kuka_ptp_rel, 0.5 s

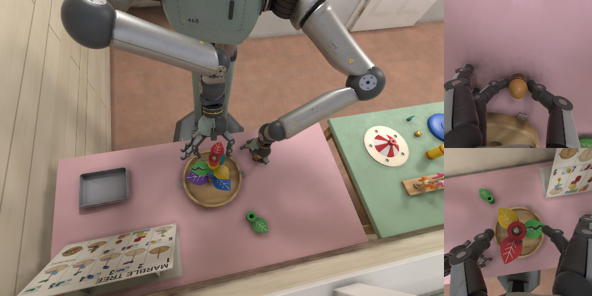R joints 110 1 -113 116 -70 -24 -76, 495 47 1060, 54 9 -84, 18 -98 1, 84, tips 0 -52 145, 23 101 131, 0 50 147, -23 101 131. L joints 77 46 -124 109 -51 -22 13, 383 247 797, 1 0 -100, 72 69 0, 27, tips 0 23 144, 23 -80 144, 0 -21 146, -23 -77 145. Torso joints 838. Base. Camera 798 49 1790, -41 3 -91, -7 100 7

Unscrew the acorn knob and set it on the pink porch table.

R: PTP_REL {A1 -1.93, A2 -1.00, A3 -1.49, A4 -1.43, A5 0.96, A6 -1.86, A7 -0.46}
R: GRIP(57.9)
R: SET_thumb({thumb_x 0.0, thumb_y 12.3, thumb_z 0.0})
R: SET_middle({middle_x 0.0, middle_y -15.7, middle_z 0.0})
L: PTP_REL {A1 0.06, A2 -0.01, A3 -0.14, A4 -0.04, A5 0.13, A6 -0.02, A7 -1.07}
L: GRIP(29.4)
L: SET_thumb({thumb_x 0.0, thumb_y 29.6, thumb_z 13.0})
L: SET_index({index_x 0.0, index_y -1.1, index_z -0.1})
L: SET_middle({middle_x 0.0, middle_y -41.0, middle_z 23.3})
